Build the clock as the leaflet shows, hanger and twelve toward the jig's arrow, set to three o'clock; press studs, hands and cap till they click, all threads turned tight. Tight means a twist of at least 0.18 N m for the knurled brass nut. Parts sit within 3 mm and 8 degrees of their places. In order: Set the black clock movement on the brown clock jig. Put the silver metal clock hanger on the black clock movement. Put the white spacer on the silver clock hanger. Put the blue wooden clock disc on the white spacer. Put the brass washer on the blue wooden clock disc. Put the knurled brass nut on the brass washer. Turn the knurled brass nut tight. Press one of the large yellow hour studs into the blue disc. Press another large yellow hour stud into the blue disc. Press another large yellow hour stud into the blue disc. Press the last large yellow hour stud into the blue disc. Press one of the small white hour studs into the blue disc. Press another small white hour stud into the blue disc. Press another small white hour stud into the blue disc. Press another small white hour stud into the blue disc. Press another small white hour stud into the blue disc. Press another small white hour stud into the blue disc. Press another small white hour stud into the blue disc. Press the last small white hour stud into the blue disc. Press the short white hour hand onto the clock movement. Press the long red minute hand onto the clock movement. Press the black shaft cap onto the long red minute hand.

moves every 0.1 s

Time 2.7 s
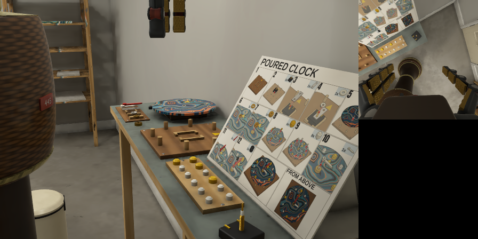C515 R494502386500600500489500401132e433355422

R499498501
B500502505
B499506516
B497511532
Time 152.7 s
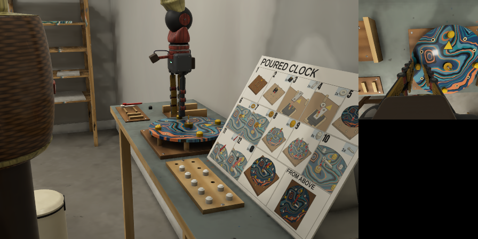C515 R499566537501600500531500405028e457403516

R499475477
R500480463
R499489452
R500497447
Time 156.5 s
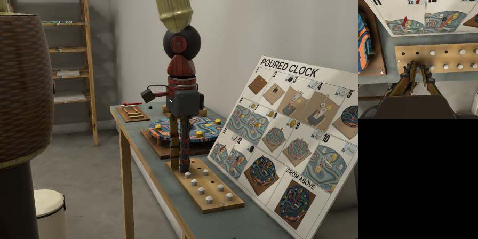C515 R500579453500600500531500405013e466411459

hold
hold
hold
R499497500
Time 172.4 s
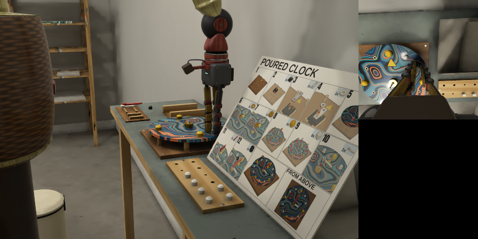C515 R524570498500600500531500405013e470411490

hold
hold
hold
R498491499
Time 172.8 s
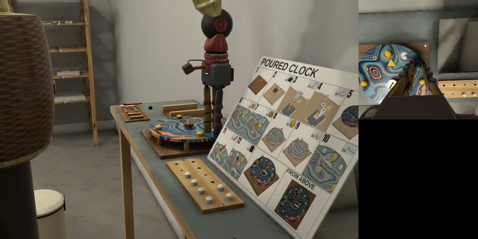C515 R524571498500600500531500405023e470411490

R498483497
R495480487500500499503
R489483474
R484490461
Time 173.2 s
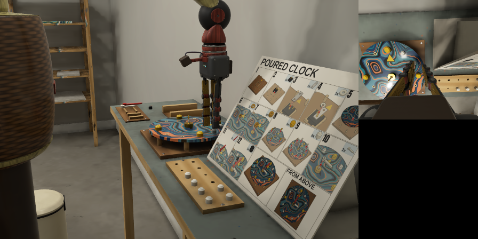C515 R522564493501600500531500405023e467405486

R483497453
R480504449
R481506449
R481507449
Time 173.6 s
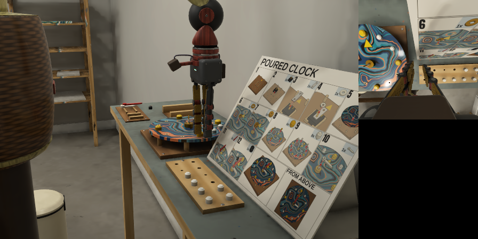C515 R515565472501600501531500405026e466403473

R480508450
R481508454
R484507458
R486507465
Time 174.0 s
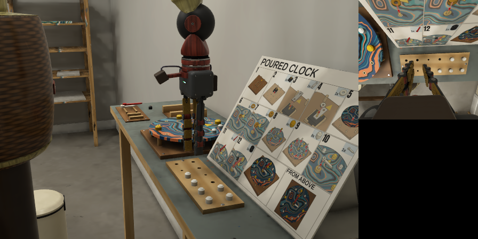C515 R508569452501600501531501405026e465404459

R488507472
R492506481
R494506489
R497504496
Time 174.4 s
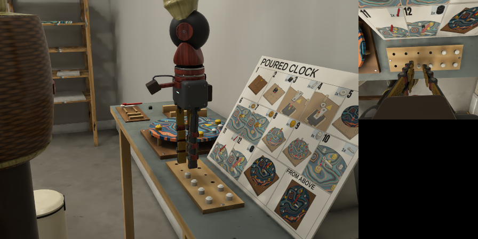C515 R504573443501600501531500405026e464407453

R498501499
hold
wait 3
R499498501
hold
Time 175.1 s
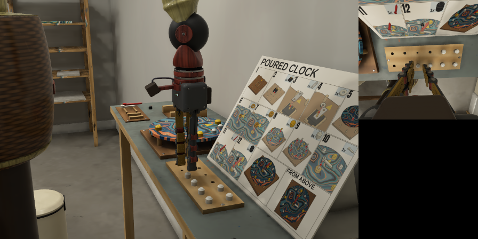C515 R504573443501600500531500405026e464408453

hold
R497505501
R497512501
R497513500
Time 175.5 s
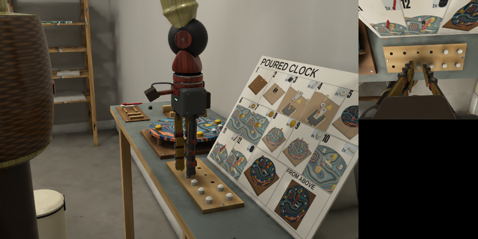C515 R504577443501600500531500405026e465410452

R499508500500500500474
R499504500
hold
hold
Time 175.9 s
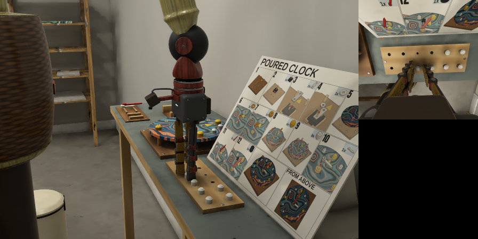C515 R504579443500600500531500405025e466412452

hold
hold
hold
hold
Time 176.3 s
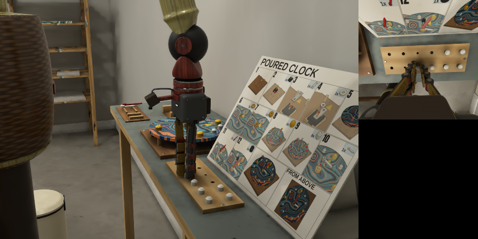C515 R504579443500600500531500405012e466412452

R499497501
R498490502
R498482506
R498478518
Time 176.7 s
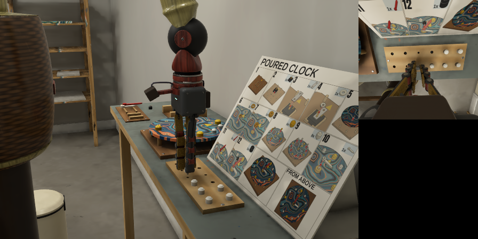C515 R504575444501600500531500405011e465409453

R497479532
R497482545
R497485552
R497487555
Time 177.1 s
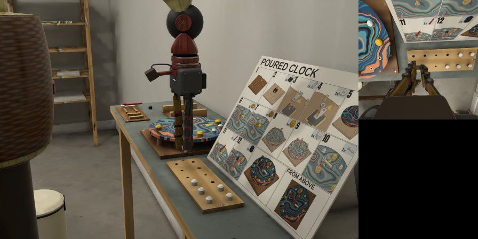C515 R503568461501600499531499405011e463402465

R497488554
R496490551
R496491546
R496494539
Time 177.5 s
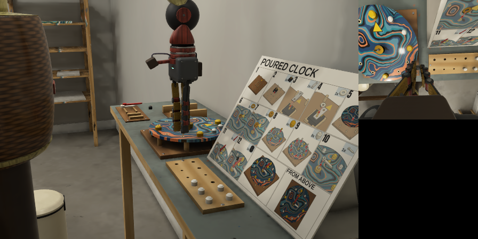C515 R501564484501600499531499405011e462398480

R498497532
R498502520500500500500
R499505510
R499504503
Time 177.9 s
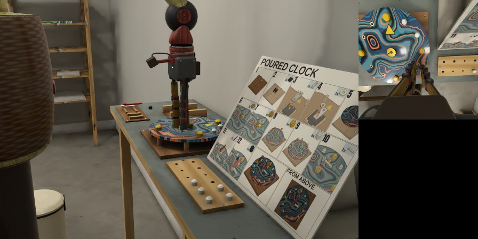C515 R501566492501600499531499405011e462399487

R499501500501500500500
hold
hold
hold
hold
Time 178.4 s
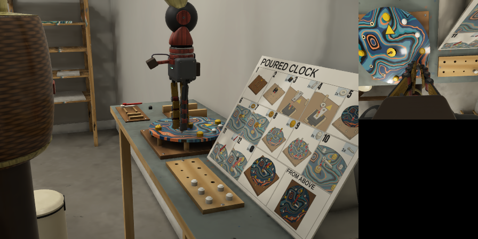C515 R501566492500600500531500405011e462400487

hold
R500499499
hold
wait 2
R499499500
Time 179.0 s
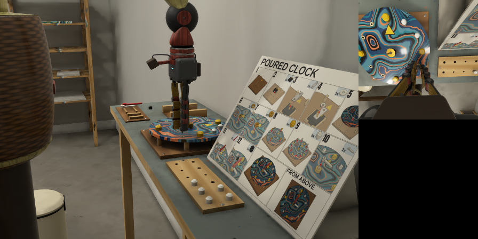C515 R501566492500600500531500405011e462400486

R499501499
R500503499
R500504499
R499504500
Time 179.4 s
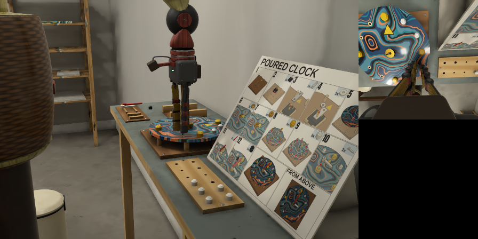C515 R501568491500600500531500405011e463401486

R499504500
R499505500
R499505499
R499504499
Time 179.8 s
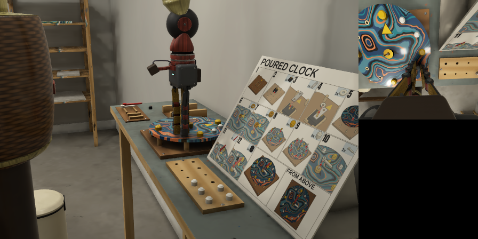C515 R501570492500600500531500405011e464403487

R499505499
R499507500
R499510500
R500499500
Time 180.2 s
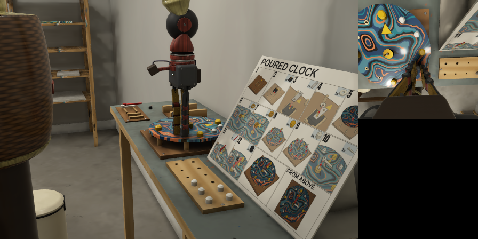C515 R501570491500600500531500405012e464404487

hold
hold
hold
hold
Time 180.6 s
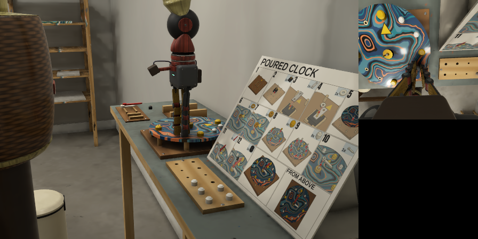C515 R502570492500600500531500405011e464404487

hold
R499498499500500500512
R498498499
hold
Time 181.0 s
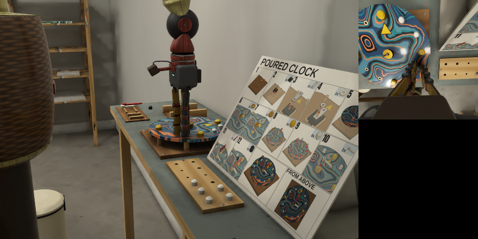C515 R501570491501600500531499405012e464403487

hold
hold
R499499500
hold
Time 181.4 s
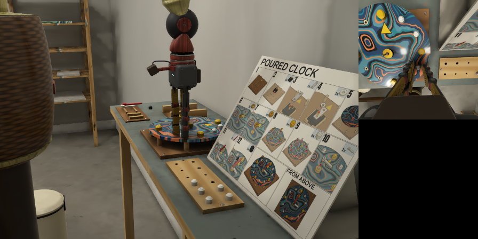C515 R501570491500600500531500405024e464403487

R499493499
R500485498
R501480489
R500482476
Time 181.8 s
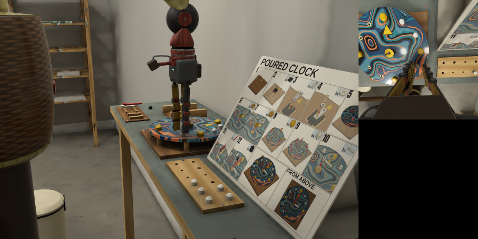C515 R502566490501600500531499405024e462400485

R502488461
R504496451
R505502446
R504506446
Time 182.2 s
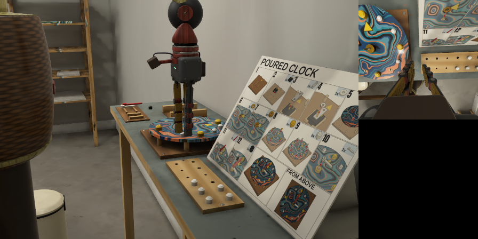C515 R503564471500600500531500405024e462398472

R504508446
R504508447
R504507450
R503507455
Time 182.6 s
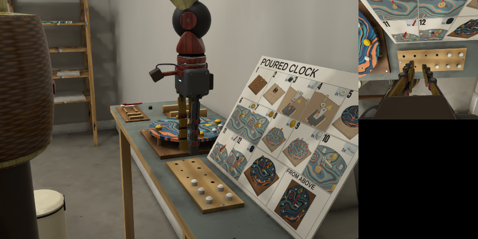C515 R506568449500600501531500405024e463403457

R502507461
R502507468
R501507478
R500507487
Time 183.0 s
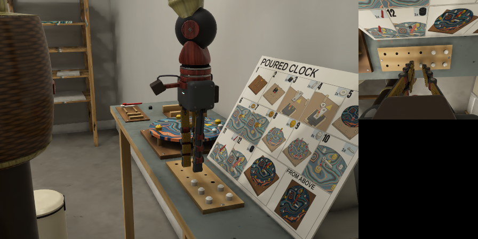C515 R507571436500600500531500405024e464408448

R500504494
R499501498
hold
R498498501500500500500
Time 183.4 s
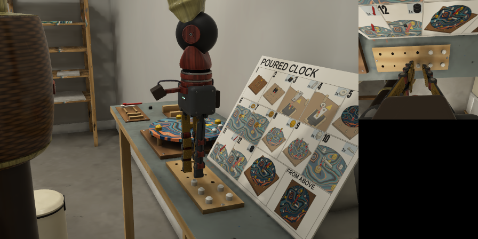C515 R507573433500600500531500405024e464409447

R499498501
hold
R499503500
R498510500
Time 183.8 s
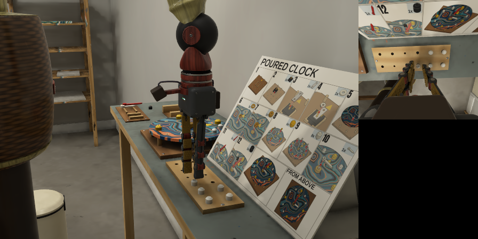C515 R507574433500600500531500405024e464410447

R497513500
R498511500500500499477
R499506500500500499500
hold
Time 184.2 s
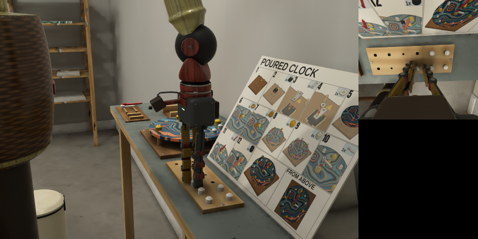C515 R507579433500600500531500405024e466414446

hold
hold
hold
R499499500
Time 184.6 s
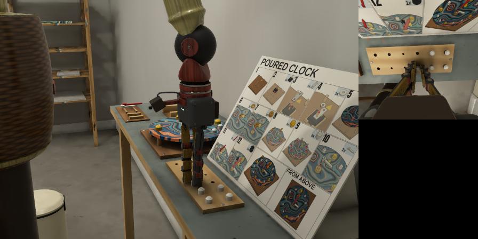C515 R507579433501600500531500405013e466414446

hold
hold
R498494501
R498486502
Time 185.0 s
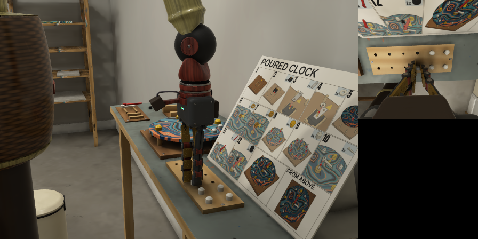C515 R507578433501600500531500405012e465414446

R497481511
R493480523
R490483536
R488485544
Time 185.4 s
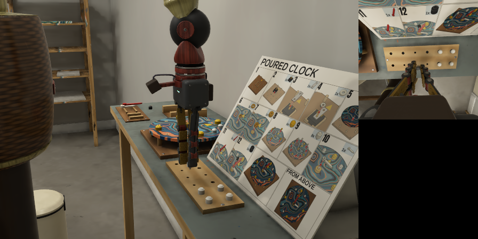C515 R504571443501600500531499405012e464406452

R487489549
R487490551
R486491551
R486491551
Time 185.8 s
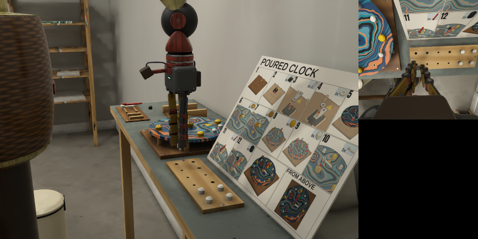C515 R499567465501600499531499405012e462400466

R486491551
R487492551
R487493548
R488494544
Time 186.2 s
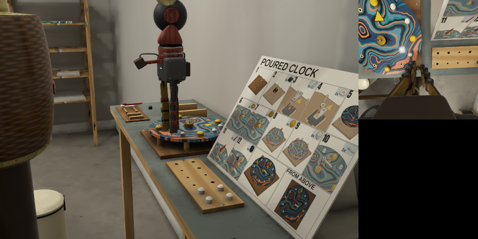C515 R494564485501600499531499405012e460397481

R490495537
R491498530
R494502520
R497505511
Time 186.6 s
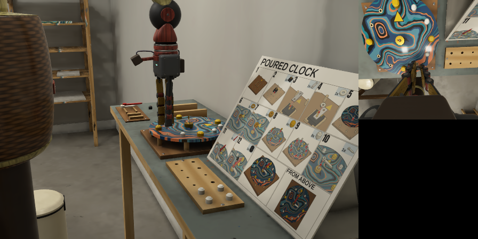C515 R490565497501600500531499405012e458396490

R499505504
R499502500
hold
hold
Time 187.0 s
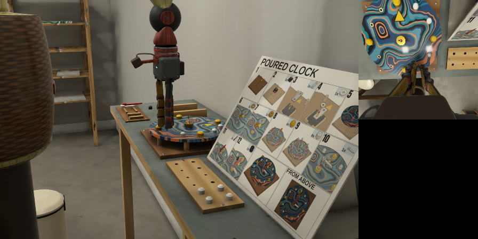C515 R490566497501600500531500405012e458397491

hold
R500500499
R501502499
R501503499
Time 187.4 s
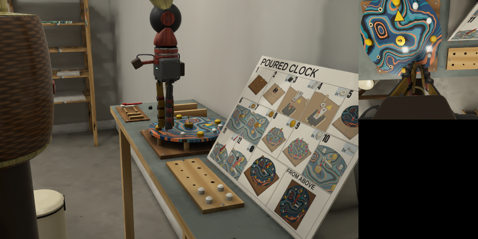C515 R491567497500600500531500405012e459398491

R500504499
R499504499
R499504499
R499504499
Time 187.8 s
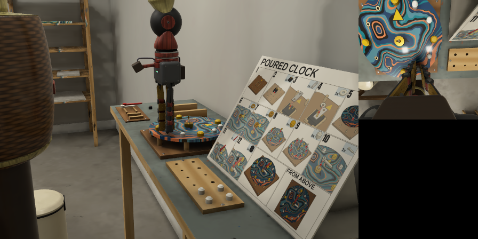C515 R491569497501600500531500405012e460400491

R499505499
R499505500
R499506500
R499508500
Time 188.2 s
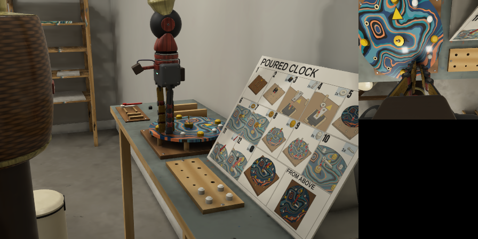C515 R491570497501600500531500405012e461401491

R499510499
R499510499500500500500
R500498500
hold
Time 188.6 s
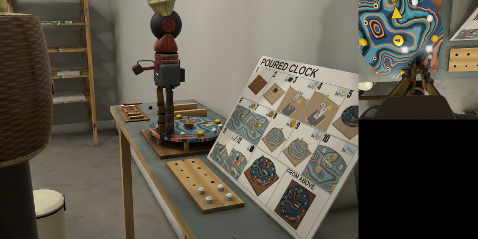C515 R491571497500600500531500405011e461402491

hold
hold
hold
hold
R500498499500500500511
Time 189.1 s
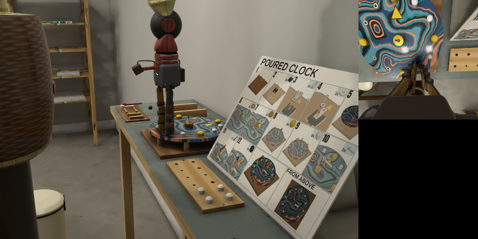C515 R491571497500600500531500405011e461401491

hold
hold
hold
hold
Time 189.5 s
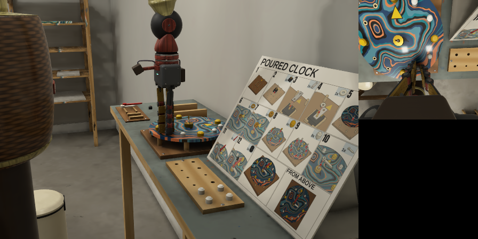C515 R491571497500600500531500405014e461401491

hold
hold
hold
R499495499
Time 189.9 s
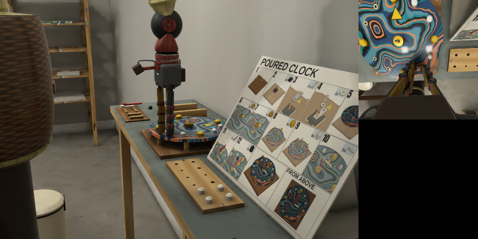C515 R491571497500600500531500405023e461401491

R499488499
R501482494
R506480483500500500503
R511484471
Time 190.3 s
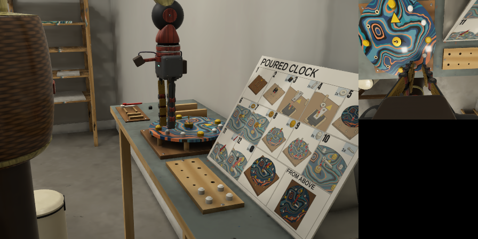C515 R493564493501600500531500405023e459396489

R516491461
R517498454
R520502451
R520504451
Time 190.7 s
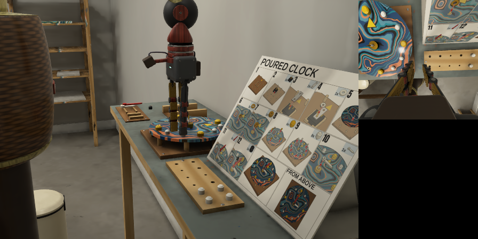C515 R501564474500600500531500405026e461397476

R519505452
R518505452
R519504452
R519505452
